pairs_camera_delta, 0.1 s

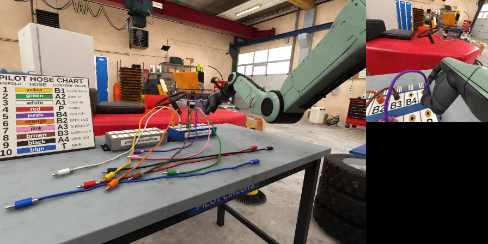R 119 -43 1028, -52 83 19, -1 -23 97, 2, tips 22 40 128, 24 69 131, 8 54 75, -14 52 67. Camera 1100, 4 -98 -18

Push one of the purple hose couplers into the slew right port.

position x=-36 y=+4 z=-4 rotation rx=-2.3 ry=+1.1 rz=+7.8 grip=-2 thumb thumb_x=+3 thumb_y=+21 thumb_z=-12 index index_x=+4 index_y=-20 index_z=-13 middle middle_x=+0 middle_y=+0 middle_z=+0 ring ring_x=+0 ring_y=+0 ring_z=+0
